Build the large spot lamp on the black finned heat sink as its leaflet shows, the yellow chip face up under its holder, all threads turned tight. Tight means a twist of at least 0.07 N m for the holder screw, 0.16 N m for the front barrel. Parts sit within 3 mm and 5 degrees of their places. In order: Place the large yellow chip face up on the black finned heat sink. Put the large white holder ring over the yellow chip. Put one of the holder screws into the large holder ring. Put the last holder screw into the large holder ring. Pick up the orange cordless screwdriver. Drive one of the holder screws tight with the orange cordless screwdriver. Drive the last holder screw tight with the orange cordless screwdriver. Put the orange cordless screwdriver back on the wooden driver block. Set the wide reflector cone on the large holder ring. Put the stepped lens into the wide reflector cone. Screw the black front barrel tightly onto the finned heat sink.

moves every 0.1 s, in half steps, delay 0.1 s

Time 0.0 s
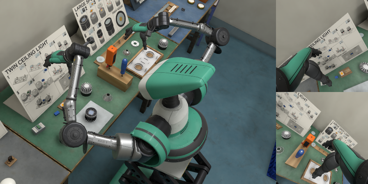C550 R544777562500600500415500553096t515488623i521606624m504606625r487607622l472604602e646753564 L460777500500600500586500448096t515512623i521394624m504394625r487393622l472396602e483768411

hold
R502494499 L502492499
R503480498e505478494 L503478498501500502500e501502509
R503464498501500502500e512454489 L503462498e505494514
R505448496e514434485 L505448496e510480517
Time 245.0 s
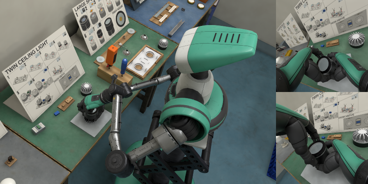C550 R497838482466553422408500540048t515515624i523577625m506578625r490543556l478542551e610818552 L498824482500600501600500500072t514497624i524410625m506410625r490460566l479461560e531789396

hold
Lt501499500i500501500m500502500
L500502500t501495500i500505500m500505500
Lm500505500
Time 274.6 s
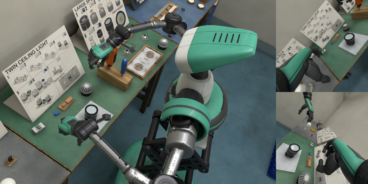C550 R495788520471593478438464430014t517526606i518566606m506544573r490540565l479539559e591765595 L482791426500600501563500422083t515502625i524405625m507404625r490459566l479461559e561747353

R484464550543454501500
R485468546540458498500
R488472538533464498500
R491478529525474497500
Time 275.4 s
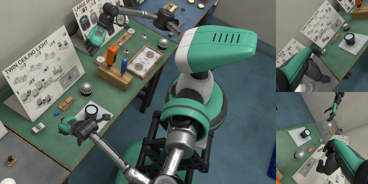C550 R491778535475597506477499403017t517525606i517570607m506544575r490540566l479539560e578757590 L482791426500600500563500422083t515502625i524405625m507404625r490459566l479461559e561747353

B500499499
L500500500 B499495491
B498486475
B496476458
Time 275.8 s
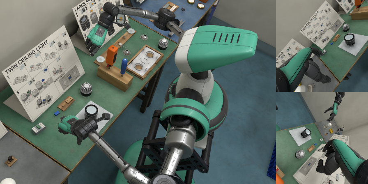C550 R493778538475597506475500403017t517525606i517570607m506544575r490540566l479539560e579757591 L481791428500600501562501421083t515502625i524405625m507404625r490459566l479461559e561747354

B494468444
R506500513 B492463435
B491461430
R504498498500500500500 B492462432
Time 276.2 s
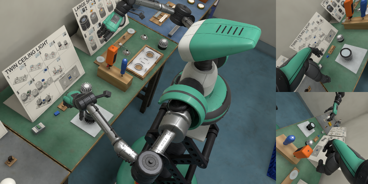C550 R512778569476597510460500408017t517525606i517570607m506544575r490540566l479539560e602757605 L482791463500600500548500412083t515502625i524405625m507404625r490459566l479461559e549747374

B493466440
B495473452
B496482468
hold
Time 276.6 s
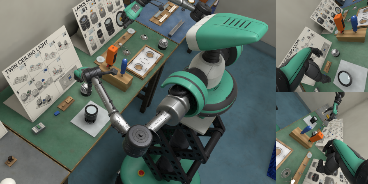C550 R535778595478597513446499416017t517525606i517570607m506544575r490540566l479539560e632757617 L489791495500600500534500406083t515502625i524405625m507404625r490459566l479461559e540748398

hold
hold
hold
hold
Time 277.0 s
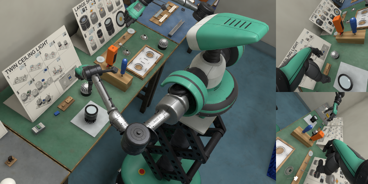C550 R536778596478597514445500417017t517525606i517570607m506544575r490540566l479539560e636757618 L489791496500600501533500405083t515502625i524405625m507404625r490459566l479461559e540747401

hold
hold
hold
R499502498
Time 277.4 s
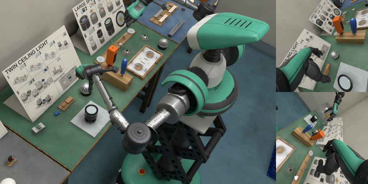C550 R537778597478597514445500417017t517525606i517570607m506544575r490540566l479539560e636757618 L490791497500600500533500405083t515502625i524405625m507404625r490459566l479461559e540747401

R501512510
R502526521501500502500
R504546539
R503564553503500503500
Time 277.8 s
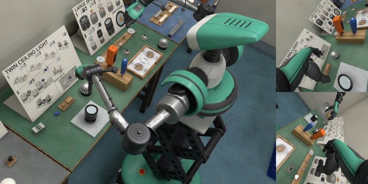C550 R537782599478596515445500417017t517525606i517570607m506544575r490540566l479539560e637758618 L490791497500600500533500405083t515502625i524405625m507404625r490459566l479461559e540747401

R502580561503500503500
R502586561502500506500
R501588554502500506500
R499586548504500505500e509524495
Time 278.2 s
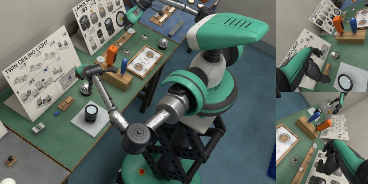C550 R537798611475596516445500416017t517525606i517570607m506544575r490540566l479539560e641764618 L490791497500600500533500405083t515502625i524405625m507404625r490459566l479461559e540747401

R495584538e500522494
R493584532503500503500e496524493
R492582528503502503500
R492574525504502505500
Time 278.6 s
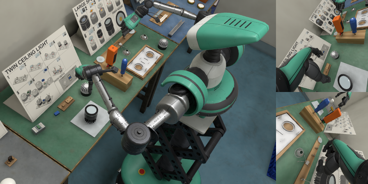C550 R536816619473595517445500416017t517525606i517570607m506544575r490540566l479539560e641769617 L490791497500600500533500405083t515502625i524405625m507404625r490459566l479461559e540748401

R495556519503500503500
R498536513
R500516506501500502500
hold
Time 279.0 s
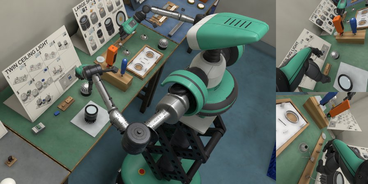C550 R535827623472594518445500416017t517525606i517570607m506544575r490540566l479539560e639774615 L490791497500600500533500405083t515502625i524405625m507404625r490459566l479461559e540747401

R500500500
hold
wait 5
R503498500
hold
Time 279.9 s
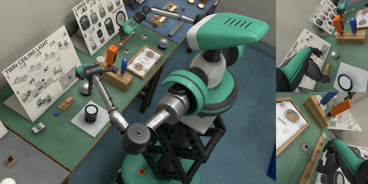C550 R535827623472594519445500417017t517525606i517570607m506544575r490540566l479539560e640774615 L490791497500600500533500405083t515502625i524405625m507404625r490459566l479461559e540747401

hold
R500500500
hold
R502500499
R506500495505502506500
R514502491511502517500
R523506483520504530500
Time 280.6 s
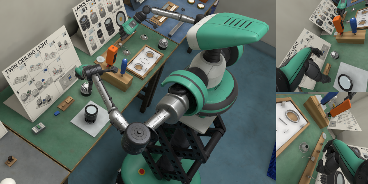C550 R536827622471593520444501417017t517525606i517570607m506544575r490540566l479539560e641774615 L489791497500600500533500405083t515502625i524405625m507404625r490459566l479461559e540747401

R530508477528506539500
R535506473532508544500
R532506473530506545500
R526506478522504536500
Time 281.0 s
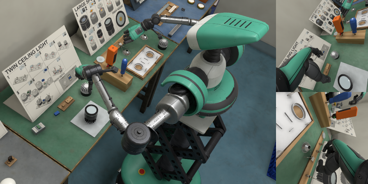C550 R540828619451578538441502419017t517525606i517570607m506544575r490540566l479539560e659775615 L490791497500600500533500405083t515502625i524405625m507404625r490459566l479461559e540747401

R516504484515502527500
R506502492
hold
hold
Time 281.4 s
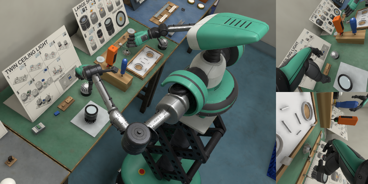C550 R544828616437562548439500421017t517525606i517570607m506544575r490540566l479539560e668774614 L490791497500600500533500405083t515502625i524405625m507404625r490459566l479461559e540747401

hold
Rt500497504i499504506
Rt501488513i498515515
Rt501476517i498527516
Rt499471512i500529508
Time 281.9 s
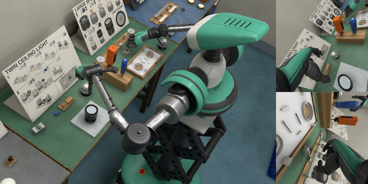C550 R544828616438562547439500421024t517520612i515576616m506544575r490540566l479539560e668774614 L490791497500600500533500405083t515502625i524405625m507404625r490459566l479461559e540747401

Rt500476504
Rt498487499i501508499
hold
Rt498498499
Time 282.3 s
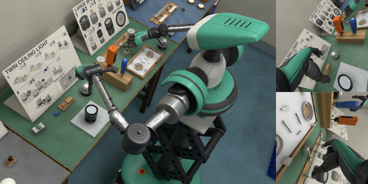C550 R544828616438562547439500421070t517490624i515605624m506544575r490540566l479539560e668774614 L490791497500600500533500405083t515502625i524405625m507404625r490459566l479461559e540747401

hold
Rt499510501i499495501
Rt500516502i500489502
Rt500516501i500489501
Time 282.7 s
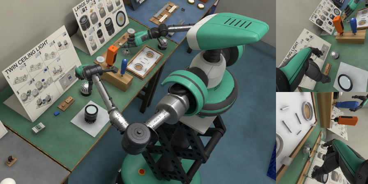C550 R544828616438562547439500420069t515490623i515604624m506544575r490540566l479539560e668774614 L490791497500600500533500405083t515502625i524405625m507404625r490459566l479461559e540747401

Rt500513500i500488500
Rt500511500i500488500
Rt500513500i500488500
Rt500513500i500487500
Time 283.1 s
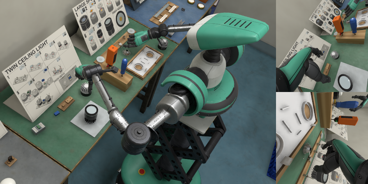C550 R544828616438562547439500420042t515509624i515588625m506544575r490540566l479539560e668774614 L490791497500600500533500405083t515502625i524405625m507404625r490459566l479461559e540747401

Rt500510500i500488500
Rt500499500i500495500
Rt501508498i501490498m500500498r500500499l500500499
Rt500500499i500498500m500500499r500501500l499500500
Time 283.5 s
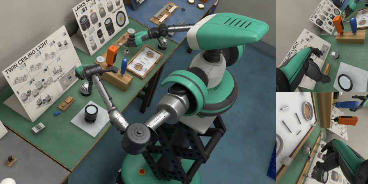C550 R544828616438562547439500421023t515521625i515574625m506544574r490540566l479539560e668774614 L490791497500600500533500405083t515502625i524405625m507404625r490459566l479461559e540747401

Rt500503500i500497500m500500501r500501500
Rt500508499i501492499m499500500r500500499l500500499
Rt502523494i503477493m500500497r500500497l501500497
Rt499499500i499501500m500500501r500499500l501500500
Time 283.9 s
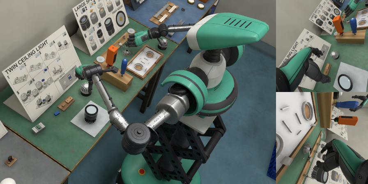C550 R544828616438562547439500421016t516525624i516568625m506543574r490541566l478539559e668774614 L490791497500600500533500405083t515502625i524405625m507404625r490459566l479461559e540747401

Rt499492502m500500502
Ri498513504m500500502r500500502
Rl500500501
hold
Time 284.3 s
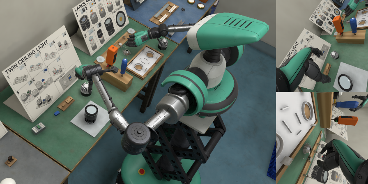C550 R544828616438562547439500421015t515526624i515568625m506543574r490540566l479539559e668774614 L490791497500600500533500405083t515502625i524405625m507404625r490459566l479461559e540747401

hold
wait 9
R497502503501500502500e497496503
R494506505
R492510509
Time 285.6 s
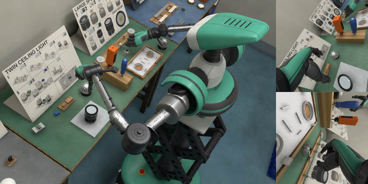C550 R543828616437561548439500420017t515525624i515569626m506543574r490540566l479539560e667774614 L490791497500600500533500405083t515502625i524405625m507404625r490459566l479461559e540747401

R489512509
R489512509
R489512509
R489512509
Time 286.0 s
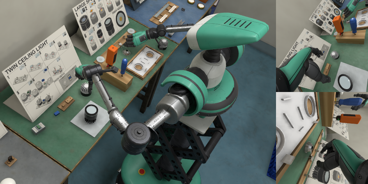C550 R541831618437561548439500420017t515525624i515569626m506543574r490540566l479539560e665775614 L490791497500600500533500405083t515502625i524405625m507404625r490459566l479461559e540748401

R488512507
R489512509
R489512509
R489512509
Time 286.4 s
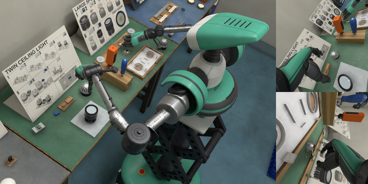C550 R539833620437561548439500420017t515525624i515569626m506543574r490540566l479539560e662777614 L490791497500600500533500405083t515502625i524405625m507404625r490459566l479461559e540748401

R489512509
R492508509
R495506504
hold
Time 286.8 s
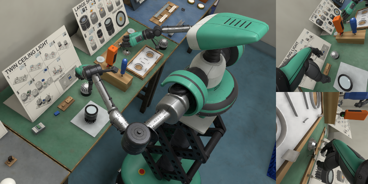C550 R537836622437561548439500420017t515525624i515569626m506543574r490540566l479539560e660779613 L490791497500600500533500405083t515502625i524405625m507404625r490459566l479461559e540748401

hold
hold
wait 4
R495504504500502500500
R490512506
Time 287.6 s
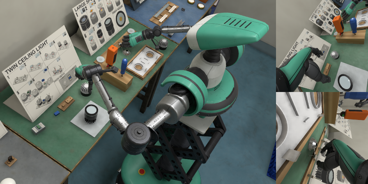C550 R537836622437561548439500420017t515525624i515569626m506543574r490540566l479539560e660779613 L490791497500600500533500405083t515502625i524405625m507404625r490459566l479461559e540748401

R486516509500502500500
R486518509500502500500
R491516508
R494514502501502502500
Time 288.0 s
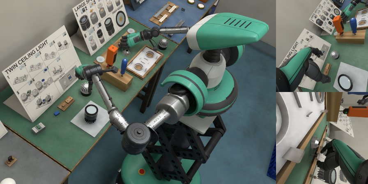C550 R534839624438562549438500421017t515525624i515569626m506543574r490540566l479539560e657781613 L490791497500600500533500405083t515502625i524405625m507404625r490459566l479461559e540748401

R500510503
R500508500
R498504501
hold
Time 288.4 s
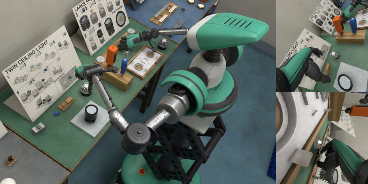C550 R534842624438561549438500422017t515525624i515569626m506543574r490540566l479539560e656782612 L490791497500600500533500405083t515502625i524405625m507404625r490459566l479461559e540748401

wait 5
Rt500499500
R500500500
hold
hold
hold
Rt501504500i500494500
hold
Rt500505500i500494500
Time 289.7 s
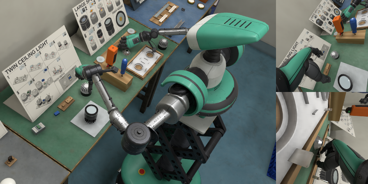C550 R534842624438561550438500422015t515525624i515567626m506543574r490540566l479539560e656783612 L490791497500600500533500405083t515502625i524405625m507404625r490459566l479461559e540748401

Rt500504500i500494500
Rt500504500i500494500
Rt500504500i500493499
Rt501501500i501496499
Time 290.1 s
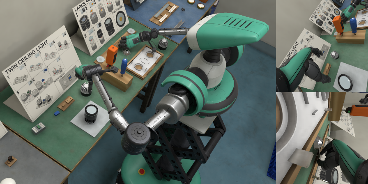C550 R534842624438561550438500422008t515529624i515561626m506543574r490540566l479539560e656783612 L490791497500600500533500405083t515502625i524405625m507404625r490459566l479461559e540748401

Rt501506498i501493497m500500498r500500498l500500499
Rt501504498i501495498m500500497r500500497l500500497
Rt501506499i501495499m500500497
Rm500500497r500500497l501500498
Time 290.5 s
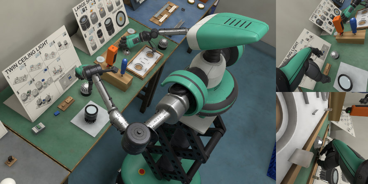C550 R534842624438561550438500422007t515529624i516559625m506544572r490540564l479539558e656783612 L490791497500600500533500405083t515502625i524405625m507404625r490459566l479461559e540748401

Rm500500497l500501498
hold
R500502500r500501499
hold
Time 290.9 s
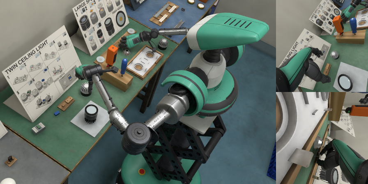C550 R534842624438561550438500422007t515529625i516559626m506544569r490541561l478540555e656783612 L490791497500600500533500405083t515502625i524405625m507404625r490459566l479461559e540748401

R500500500
R500498500
R500496500
R500494500
R500490500
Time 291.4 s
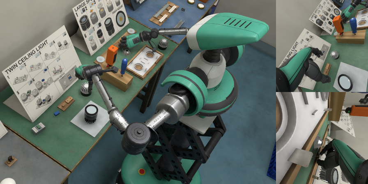C550 R534841624438561549438500422007t515529625i516559626m506544569r490541561l478540555e656783612 L490791497500600500533500405083t515502625i524405625m507404625r490459566l479461559e540748401

R500488500
R500486500
R500486500
R500486500
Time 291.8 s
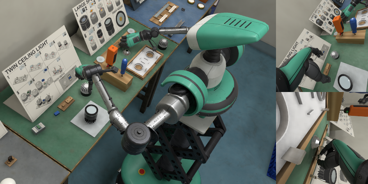C550 R534839624438561550438500422007t515529625i516559626m506544569r490541561l478540555e656782612 L490791497500600500533500405083t515502625i524405625m507404625r490459566l479461559e540748401

R500486500
R500490500
hold
hold
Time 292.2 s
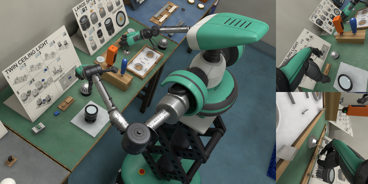C550 R534837624438561550438500422007t515529625i516559626m506544569r490541561l478540555e657781613 L490791497500600500533500405083t515502625i524405625m507404625r490459566l479461559e540748401

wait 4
R503494500493502495500
R504486502484504487500
R510476505474506478500e492474512
R515472506466510472500
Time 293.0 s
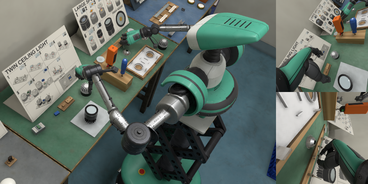C550 R534835624442568546436498423007t515529625i516559626m506544569r490541561l478540555e656780613 L490791497500600500533500405083t515502625i524405625m507404625r490459566l479461559e540748401

R522472508460514465500
R526476507457516461500t502506498m500500499
R529476507457518458500
R529478507457518458500
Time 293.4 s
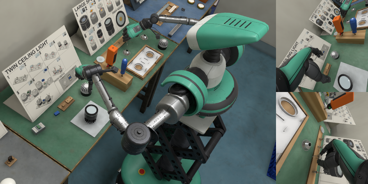C550 R540831625466590528427493432007t516530624i516559626m506544568r490541561l478540555e654774616 L490791497500600500533500405083t515502625i524405625m507404625r490459566l479461559e540748401

R529482510459520461500
R527486511460522465500
R523492515461528478500t500506499r499500499
R520500517460532489500
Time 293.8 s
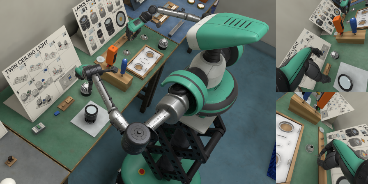C550 R547828626492600502416495445007t516530624i516559626m506544568r490541561l478540555e649772617 L490791497500600500533500405083t515502625i524405625m507404625r490459566l479461559e540748401

R518508521459538501500
R517510523458542506500
R515514524458544509500e533512496
R515514524457542508500
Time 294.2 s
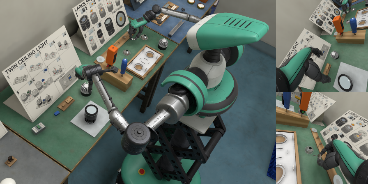C550 R550829629488596476405482474007t516530624i516559626m506544568r490541560l478540555e652774616 L490791497500600500533500405083t515502625i524405625m507404625r490459566l479461559e540748401

R514514522456542503500
R512514524453540500500
R512516524451538497500
R514518522451536494500
